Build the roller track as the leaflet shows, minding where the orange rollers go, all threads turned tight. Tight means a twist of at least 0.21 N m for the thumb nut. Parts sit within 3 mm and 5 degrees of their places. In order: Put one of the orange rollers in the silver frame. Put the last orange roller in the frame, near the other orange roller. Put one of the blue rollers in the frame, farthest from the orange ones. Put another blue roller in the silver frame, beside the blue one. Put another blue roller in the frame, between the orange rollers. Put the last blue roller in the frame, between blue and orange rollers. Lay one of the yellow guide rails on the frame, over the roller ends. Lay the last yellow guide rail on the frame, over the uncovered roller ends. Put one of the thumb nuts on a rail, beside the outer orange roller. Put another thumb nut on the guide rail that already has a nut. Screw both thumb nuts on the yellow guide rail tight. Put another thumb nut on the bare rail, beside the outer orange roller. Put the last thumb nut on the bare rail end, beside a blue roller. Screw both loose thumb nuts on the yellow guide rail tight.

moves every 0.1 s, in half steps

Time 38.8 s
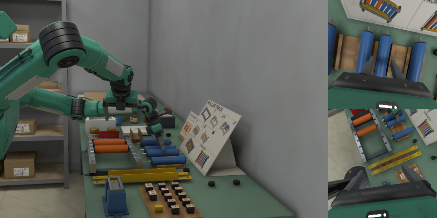C511 R464588623500585552600501498110e435513510 L503643717533594507522500402048e395601739

L498536499
L498518499
hold
hold
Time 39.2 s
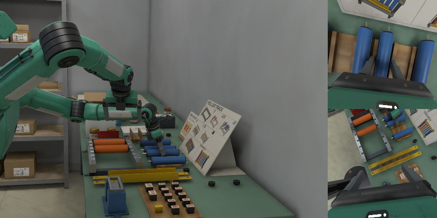C511 R464588623500585552600501498110e435513510 L503649717533594507522500402048e395603739

L498498499500502500460
L498498499500502500460
L498498499500500500460
L498496499500500500490
L498496499500500500490
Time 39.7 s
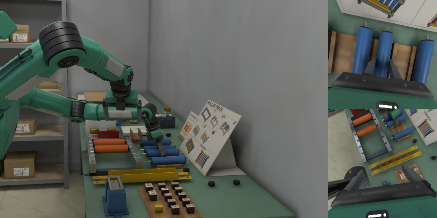C511 R464588623500585552600501498110e435513510 L503649717533594507521500402037e395603739

L498496499500500500490
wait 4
L496496499
hold
hold
